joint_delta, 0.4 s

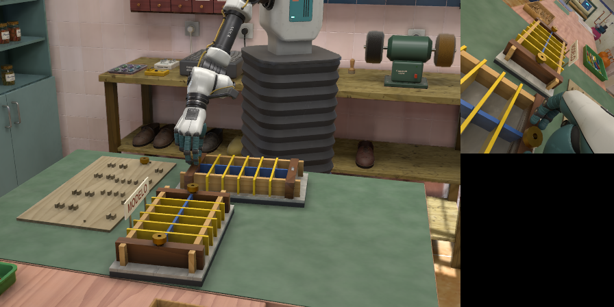R joints 18 30 82 12 -68 27, 521 -482 85, 0 0 -100, 87 -49 0, 38, tips 14 20 124, 24 73 126, 6 73 125, -10 40 66, -21 39 60. Torso joints 441. Base. Camera 2013 -785 640, -91 25 -34, 26 97 0

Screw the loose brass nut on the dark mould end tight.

R500500500500500500490t501505500i500493500m500494500r500500500l500500500 B500500500
